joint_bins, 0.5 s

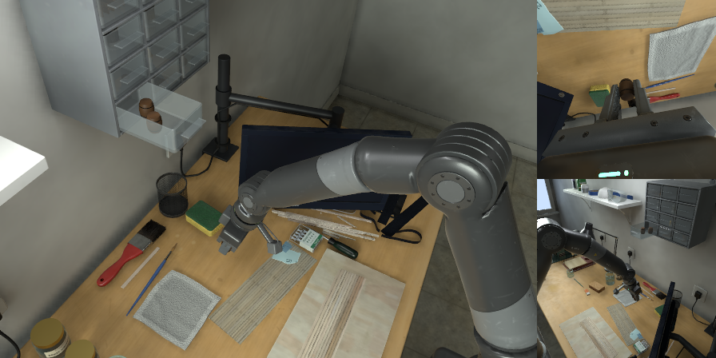R joints 7 27 -1 108 7 27 -14, 651 -70 124, 31 1 -95, -1 100 0, 26. Camera 343 501 1000, 26 -66 -71, -89 -45 9

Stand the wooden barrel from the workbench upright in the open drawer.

111 94 122 111 117 178 151 48
